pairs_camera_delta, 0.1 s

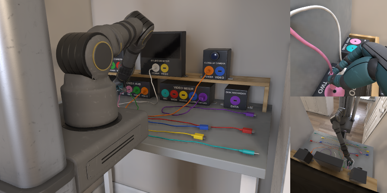R -112 -29 1259, 35 52 78, -88 -11 47, 0, tips 13 32 105, 13 48 106, 6 37 56. Base. Camera 363, -3 -96 -28

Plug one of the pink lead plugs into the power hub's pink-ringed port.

position x=+1 y=-2 z=+2 thumb thumb_x=+1 thumb_y=+4 thumb_z=-1 index index_x=+0 index_y=-4 index_z=-1 middle middle_x=+0 middle_y=+0 middle_z=+0 | base forward=+0 left=+0 turn_left=+0.0
